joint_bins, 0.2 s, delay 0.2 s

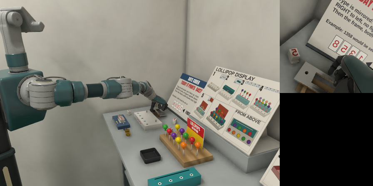R joints 83 16 -105 40 -117 51 -104, 794 -163 813, 8 10 -99, 84 -54 1, 33, tips 17 14 110, 16 80 112, 6 44 66, -10 43 58, -21 40 52. Torso joints 638. Base. Camera -280 -936 1377, 72 62 -31, 65 -76 -4

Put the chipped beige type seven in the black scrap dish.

132 131 128 134 128 132 129 96 128 128 128 128 128 128 128 129 129 128 127 130 129 128 129 128 128 128 128
